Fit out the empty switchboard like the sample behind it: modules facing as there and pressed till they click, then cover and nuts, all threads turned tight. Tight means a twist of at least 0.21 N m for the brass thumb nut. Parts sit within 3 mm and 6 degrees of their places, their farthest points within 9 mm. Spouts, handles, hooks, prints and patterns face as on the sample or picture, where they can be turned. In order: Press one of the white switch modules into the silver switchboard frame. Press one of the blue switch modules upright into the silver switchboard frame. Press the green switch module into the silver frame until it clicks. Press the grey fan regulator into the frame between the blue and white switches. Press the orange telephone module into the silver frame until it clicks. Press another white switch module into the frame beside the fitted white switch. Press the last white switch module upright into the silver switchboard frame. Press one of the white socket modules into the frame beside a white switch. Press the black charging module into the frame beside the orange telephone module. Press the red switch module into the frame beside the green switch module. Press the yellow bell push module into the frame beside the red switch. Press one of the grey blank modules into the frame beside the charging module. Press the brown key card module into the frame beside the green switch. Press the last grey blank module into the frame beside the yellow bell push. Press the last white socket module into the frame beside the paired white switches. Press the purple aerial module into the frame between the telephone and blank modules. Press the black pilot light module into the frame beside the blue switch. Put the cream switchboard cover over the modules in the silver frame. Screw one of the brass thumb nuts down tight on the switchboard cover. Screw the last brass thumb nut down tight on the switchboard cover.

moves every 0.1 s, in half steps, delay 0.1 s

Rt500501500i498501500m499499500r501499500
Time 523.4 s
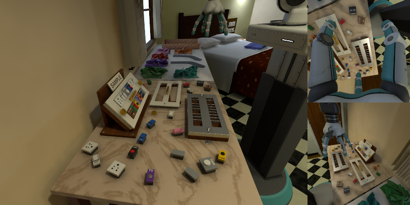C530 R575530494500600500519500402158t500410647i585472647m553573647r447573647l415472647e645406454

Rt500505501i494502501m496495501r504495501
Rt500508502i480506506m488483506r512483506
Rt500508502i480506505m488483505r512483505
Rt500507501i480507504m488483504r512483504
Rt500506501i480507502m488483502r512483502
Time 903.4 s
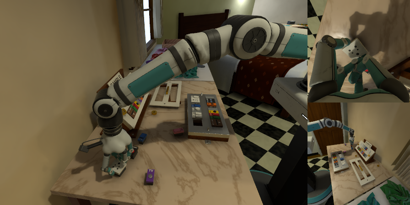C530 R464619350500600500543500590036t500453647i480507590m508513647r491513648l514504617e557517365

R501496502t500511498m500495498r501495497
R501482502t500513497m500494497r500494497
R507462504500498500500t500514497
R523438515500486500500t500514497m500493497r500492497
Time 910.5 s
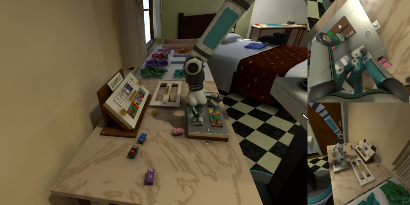C530 R547609402519598497403519515044t500440647i480507590m510511646r490511646l514504617e593465390

R517536498
R517536498
R517530498
R521502498r500510506
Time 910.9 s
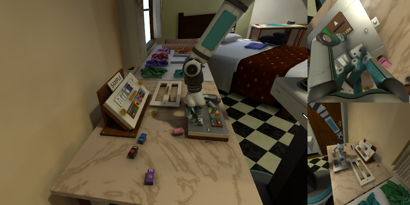C530 R545611402517598497403518515039t500440647i480507590m511505642r490505642l514504617e592466390

R523478498
R517480498m500505503r500505503
R506488500m500502501r500502501
hold
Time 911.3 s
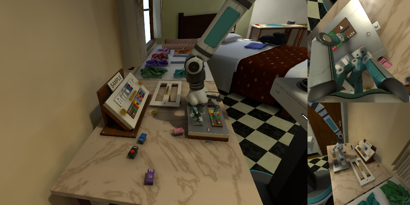C530 R549607402519598497403520515047t500440647i480507590m510514648r490514648l514504617e595464389

hold
R501498502
hold
Rm498497499r501497499
hold
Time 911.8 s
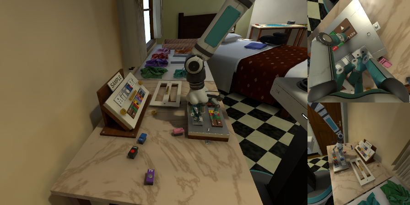C530 R548607402520598497403520515046t500440647i480507590m509514648r490514648l514504617e595464389

hold
Rr501498499
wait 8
R502500501
hold
hold
hold
R502498499
R504500499
R506508502
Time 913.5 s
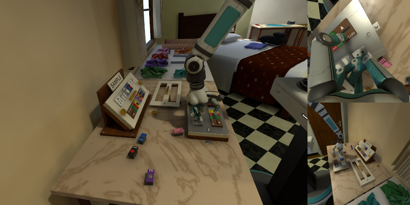C530 R548607402520598497403520515043t500440647i480507590m508512647r492511647l514504617e595464389

R504518501
R502530501
R502540501
R509540498m502507504r501508504
